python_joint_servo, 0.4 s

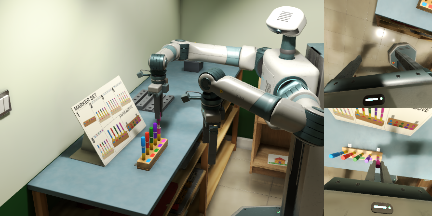R joints 92 21 -83 96 -87 98 -82, 604 -51 970, 0 0 -100, -40 -92 0, 16. L joints 143 74 -123 117 110 -100 41, 445 453 1082, 0 0 -100, 0 -100 0, 128. Torso joints 649. Base. Camera 655 1699 1836, -3 -90 -43, -100 4 0
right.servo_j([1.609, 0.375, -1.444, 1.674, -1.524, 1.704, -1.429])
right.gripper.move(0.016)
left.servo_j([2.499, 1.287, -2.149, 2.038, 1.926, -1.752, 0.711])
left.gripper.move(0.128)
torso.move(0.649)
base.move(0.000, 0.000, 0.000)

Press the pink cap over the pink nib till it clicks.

right.servo_j([1.567, 0.378, -1.467, 1.684, -1.566, 1.670, -1.428])
right.gripper.move(0.000)
